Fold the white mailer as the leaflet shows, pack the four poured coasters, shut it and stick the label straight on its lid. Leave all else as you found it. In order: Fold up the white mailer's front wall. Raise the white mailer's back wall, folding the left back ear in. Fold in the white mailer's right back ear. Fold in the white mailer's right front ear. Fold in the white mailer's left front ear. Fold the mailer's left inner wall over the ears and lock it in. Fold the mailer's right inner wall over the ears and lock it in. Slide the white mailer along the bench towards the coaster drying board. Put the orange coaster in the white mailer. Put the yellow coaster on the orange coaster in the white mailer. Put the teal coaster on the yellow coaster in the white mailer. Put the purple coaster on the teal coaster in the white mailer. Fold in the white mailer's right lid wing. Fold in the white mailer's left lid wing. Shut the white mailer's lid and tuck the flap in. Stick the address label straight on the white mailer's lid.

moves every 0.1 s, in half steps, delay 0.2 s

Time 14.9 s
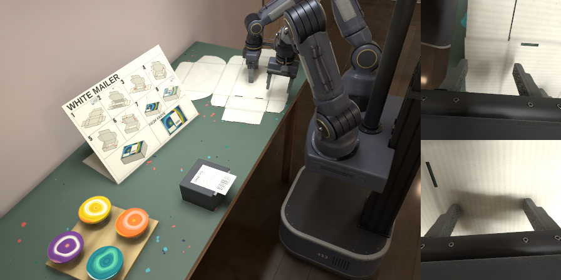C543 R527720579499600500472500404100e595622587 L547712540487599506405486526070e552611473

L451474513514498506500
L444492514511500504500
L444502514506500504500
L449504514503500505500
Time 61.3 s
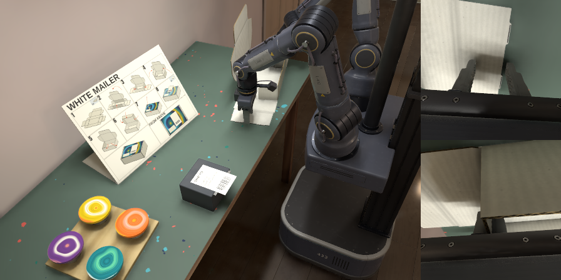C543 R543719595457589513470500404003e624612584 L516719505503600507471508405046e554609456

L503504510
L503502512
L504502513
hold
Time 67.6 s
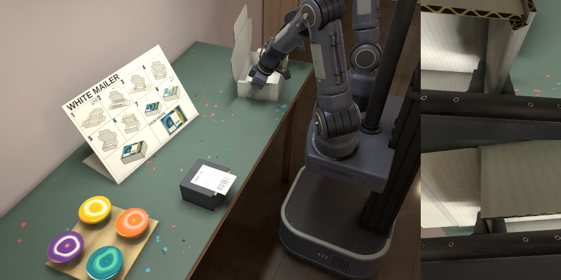C543 R543719595457589513470500404003e624612584 L519717540457589512471499404010e565609483

L500506504503502505497
L500514504
L499524503
L499532503
L499536503502500504506
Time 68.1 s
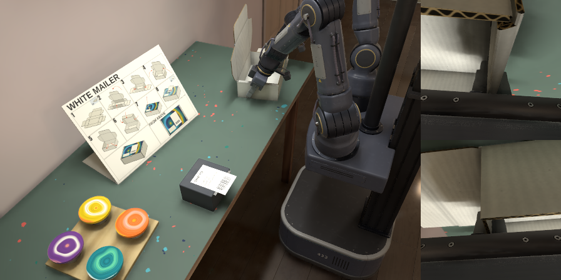C543 R543719595456589514470500405003e624612584 L519717540457589513471500404009e565608482

hold
L497532504501502502506
L497528504502502504500
hold
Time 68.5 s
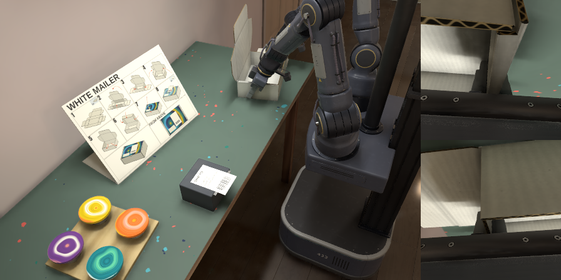C543 R543719595456589513470500405003e624612584 L519718540457589513471500404010e565609483

L497528504503502505510
L497528504503502505505
L496528500
hold
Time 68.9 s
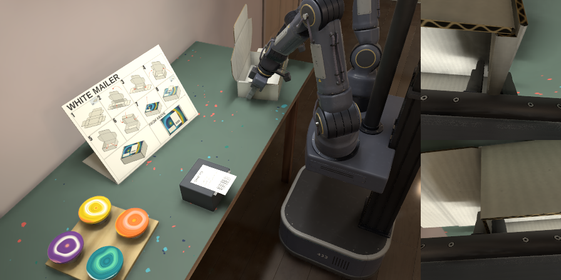C543 R543719595456589513470500405003e624612584 L519719540458590514470501405020e564609483

hold
hold
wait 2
R501510502500500500528 L496516497498496510485
R502502504 L502506495
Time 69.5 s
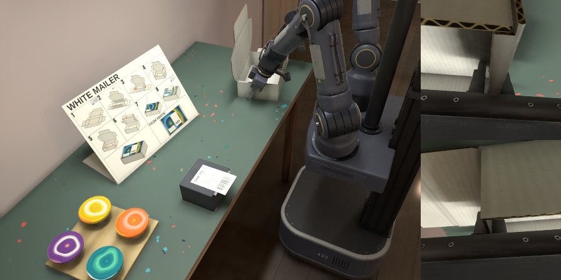C543 R543719595456589513470500405003e624612584 L520719540459590515469502405015e563609483

R501500502 L504504498501498511500
R499494503
R499456507498502492500
R499416507493500486500
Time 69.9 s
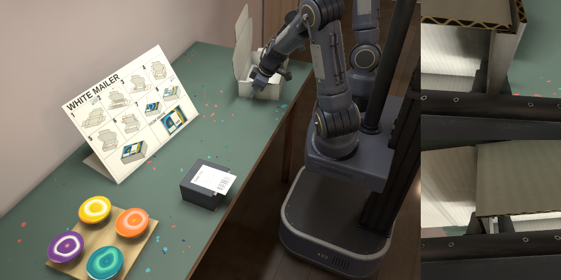C543 R543719595456589513471500404025e625612584 L521719540458590513472501404009e565609482

R505398515490498478500
R512412530488498475515
R522454558488498475500
R531502583488498475500
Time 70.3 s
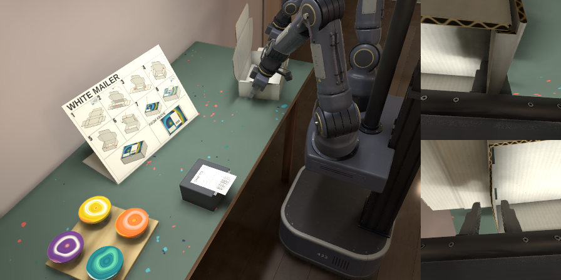C543 R544702599467594508471498404031e631611583 L521719540458590513471501404009e565609483

R534542593488498475500
R528562586488498475500
R527570584489498477500
R525564575490498478500
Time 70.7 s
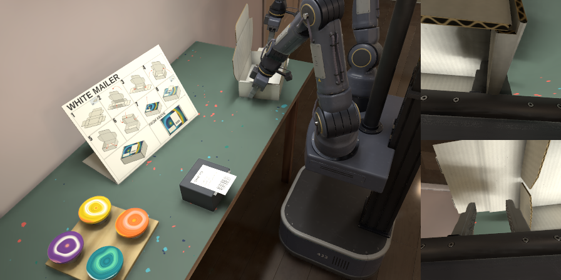C543 R550704615485599499472494404046e627613588 L521719540458590513471500404009e565609483

R518540547496500487500
R507514514500500496500
L494504496
hold
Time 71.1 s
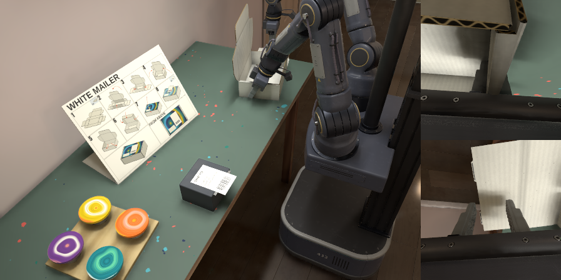C543 R554715628498600492472492404046e616621598 L521719540458590513471500404009e565609482

hold
hold
hold
R501498497
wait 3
R499514498
R499526498
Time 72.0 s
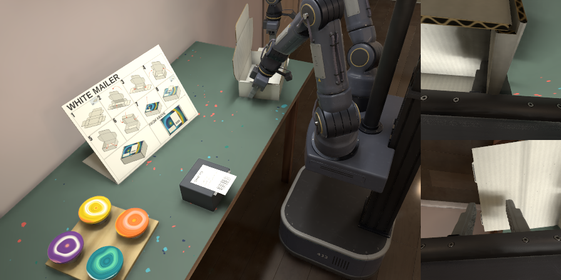C543 R554715628498600493472492404046e616621598 L521719540458590513471500404009e565609483

R500526496
R498518492500498500500
R497508490
R497502490500500500500
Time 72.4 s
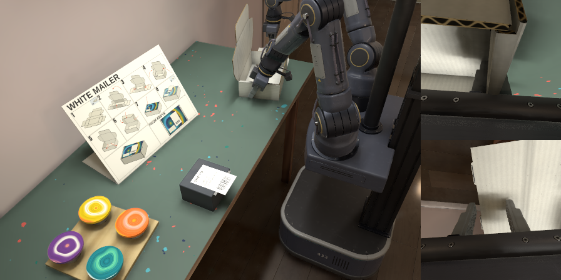C543 R554719628498600493472492404046e615622599 L521719540458590513471500404009e565609483

R498498487
R498498487
hold
hold
